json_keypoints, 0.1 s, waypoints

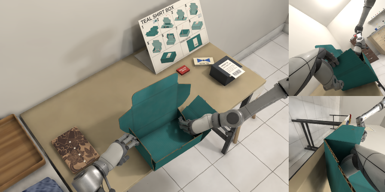R 625 -109 32, 85 0 -53, 2 100 3, 0, tips 17 43 133, 26 57 135, 5 55 135, -12 55 131. L 627 191 113, 15 -69 -71, -16 69 -71, 55, tips 13 -15 134, 25 -86 135, 6 -86 135, -11 -87 131. Base. Camera 151 529 1148, 49 -41 -77, -64 -77 1
{"right": {"points": [522.7, -109.1, 95.6, 624.5, -119.0, 32.1, 624.9, -99.1, 32.8], "thumb": [17.4, 43.1, 132.9], "index": [25.8, 56.8, 134.6], "middle": [4.7, 55.1, 135.3], "ring": [-11.8, 55.0, 131.1]}, "left": {"points": [609.5, 274.4, 198.1, 621.5, 217.2, 86.8, 633.2, 165.5, 140.0], "thumb": [12.7, -14.8, 134.1], "index": [24.8, -85.7, 135.2], "middle": [6.2, -86.4, 135.2], "ring": [-11.5, -87.2, 131.2]}, "base": [0.0, 0.0, 0.000]}

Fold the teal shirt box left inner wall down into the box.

{"right": {"points": [521.4, -109.2, 87.5, 624.6, -119.2, 26.3, 625.0, -99.1, 27.0], "thumb": [17.2, 74.1, 117.1], "index": [21.6, 41.1, 127.0], "middle": [5.4, 43.2, 129.2], "ring": [-11.2, 51.0, 129.3]}, "left": {"points": [607.7, 254.3, 201.3, 620.3, 196.9, 90.1, 632.7, 145.4, 143.6], "thumb": [12.5, -15.4, 134.1], "index": [24.9, -87.3, 135.7], "middle": [6.2, -86.7, 135.2], "ring": [-11.5, -87.1, 131.2]}, "base": [0.5, 0.0, 0.000]}
